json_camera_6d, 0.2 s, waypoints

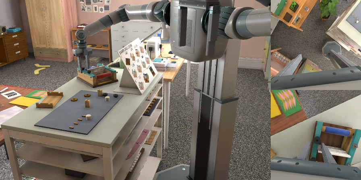R -366 -140 1967, 2 92 38, 78 -26 58, 46. L 187 -136 852, 2 92 38, -45 -33 83, 128. Base. Camera 698, -2 -92 -38
{"right": {"position": [-0.366, -0.140, 1.967], "rotation": [-0.630, -0.282, 0.724, 0.776, -0.258, 0.575], "gripper": 0.046}, "left": {"position": [0.187, -0.136, 0.852], "rotation": [-0.894, 0.184, -0.409, -0.448, -0.334, 0.829], "gripper": 0.128}, "base": [0.000, 0.000, 0.000]}

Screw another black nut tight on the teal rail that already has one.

{"right": {"position": [-0.365, -0.139, 1.963], "rotation": [-0.659, -0.276, 0.700, 0.752, -0.266, 0.603], "gripper": 0.000}, "left": {"position": [0.187, -0.136, 0.852], "rotation": [-0.894, 0.189, -0.407, -0.448, -0.330, 0.831], "gripper": 0.128}, "base": [0.000, 0.000, 0.000]}
